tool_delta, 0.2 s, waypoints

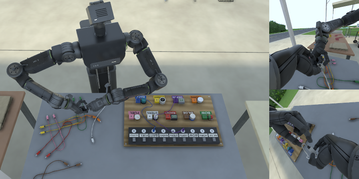R -259 1214 798, 62 39 68, 39 60 -70, 3, tips 14 27 91, 15 48 91, 6 37 56, -8 36 49, -18 34 45. L -237 1176 778, -56 75 35, 70 20 68, 16, tips 13 -19 105, 13 -58 106, 5 -37 62, -8 -34 56, -18 -33 50. Base. Camera 1436, 2 79 61, 100 -3 0

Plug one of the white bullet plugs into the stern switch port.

R500500500500500500497t501504499i501497499m500500500r500500500l500500500 L500500528501499500499t500499500i500499500m500500500r500500500l501500500 B500500500
